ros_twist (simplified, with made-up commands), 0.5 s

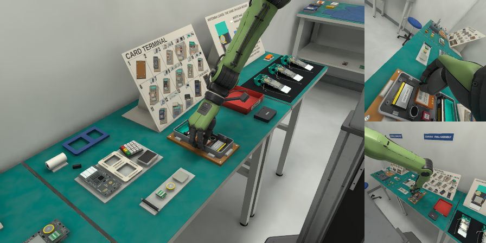R 165 -465 859, 2 -3 -100, 100 -6 3, 9, tips 14 34 124, 24 58 125, 6 59 125, -10 43 55. Base. Camera 758 -57 1443, -63 -52 -57, -64 77 0

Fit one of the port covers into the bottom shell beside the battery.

twist: {linear: {x: 0.000, y: -0.001, z: 0.026}, angular: {x: 0.00, y: 0.00, z: 0.00}}
gripper: {position: 0.011}
thumb: {thumb_x: 0.001, thumb_y: -0.002, thumb_z: 0.000}
index: {index_x: 0.000, index_y: 0.005, index_z: 0.000}
middle: {middle_x: 0.000, middle_y: 0.000, middle_z: 0.000}
ring: {ring_x: 0.000, ring_y: -0.002, ring_z: 0.007}
cmd_vel: {linear: {x: 0.000, y: 0.000}, angular: {z: 0.000}}
